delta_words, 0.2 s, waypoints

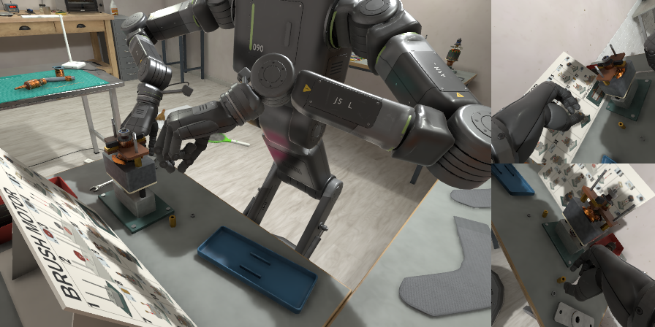R -242 420 705, 0 100 0, -25 0 -97, 14, tips 15 26 124, 15 67 125, 6 43 75, -10 40 66, -21 39 60. L -104 285 453, -30 95 -7, 93 30 19, 4, tips 15 -37 125, 24 -57 125, 6 -56 125, -10 -40 66, -21 -39 60. Base. Camera 1303, 3 52 85, 100 -6 0

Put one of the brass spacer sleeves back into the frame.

R left 2 down 33 cw 4 open 1t500500500i500500499m500501499r500500500l500500499 L up 1 tipaway 0 close 1t500500499i500501500m500501499r500500500l501500500 B500500500
